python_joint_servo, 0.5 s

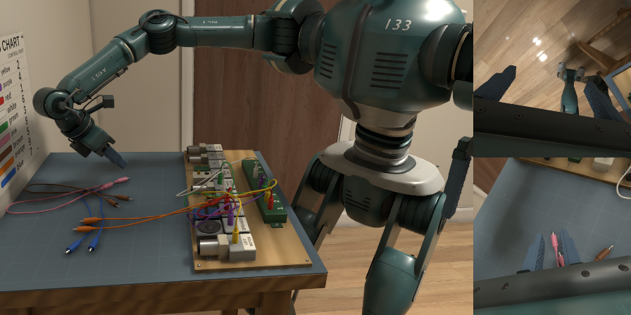R joints 91 48 -124 58 -65 102 7, 405 -437 61, -64 4 -77, 5 100 1, 26. L joints 99 74 -86 117 -82 100 -137, 380 334 227, 0 0 -100, 0 -100 0, 110. Torso joints 389. Base. Camera 862 368 444, -68 -63 -37, -69 72 5
right.servo_j([1.580, 0.840, -2.167, 1.012, -1.130, 1.777, 0.117])
right.gripper.move(0.026)
left.servo_j([1.729, 1.298, -1.508, 2.042, -1.434, 1.741, -2.384])
left.gripper.move(0.110)
torso.move(0.389)
base.move(0.000, 0.000, 0.000)

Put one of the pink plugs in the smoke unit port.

right.servo_j([1.544, 0.821, -2.164, 0.979, -1.132, 1.753, 0.100])
right.gripper.move(0.022)
left.servo_j([1.728, 1.297, -1.509, 2.041, -1.434, 1.741, -2.384])
